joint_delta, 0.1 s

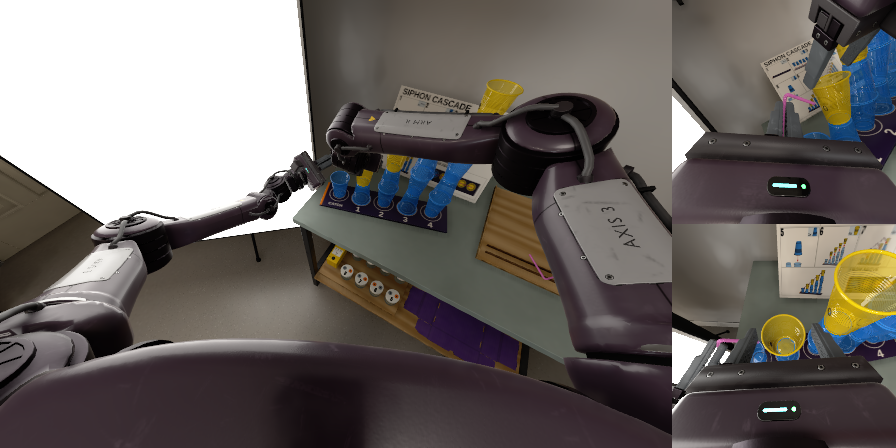R joints 98 2 -113 69 -68 -35 -5, 685 -35 959, 72 -24 -65, -31 -95 0, 78. L joints 54 34 -86 64 26 23 -137, 711 68 941, 67 -74 8, -62 -62 -48, 3. Torso joints 719. Base. Camera 128 8 1418, 56 5 -83, 9 -100 0

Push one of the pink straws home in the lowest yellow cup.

R485497489481525497485500 L500500500501500500500497 B500500500
